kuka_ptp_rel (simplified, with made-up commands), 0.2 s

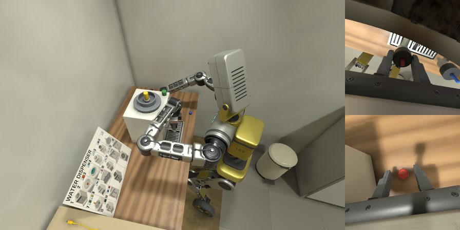R joints 87 20 -116 59 -92 36 -154, 660 -130 47, 49 18 -85, 34 -94 0, 47. L joints 91 25 -85 115 -86 95 -62, 346 42 186, 0 0 -100, 47 -88 0, 38. Torso joints 348. Base. Camera 7 610 1066, 34 -55 -76, -86 -51 -1

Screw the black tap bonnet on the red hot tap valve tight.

L: PTP_REL {A1 -0.70, A2 0.05, A3 0.68, A4 -0.21, A5 -0.06, A6 0.50, A7 -21.72}
L: GRIP(28.9)
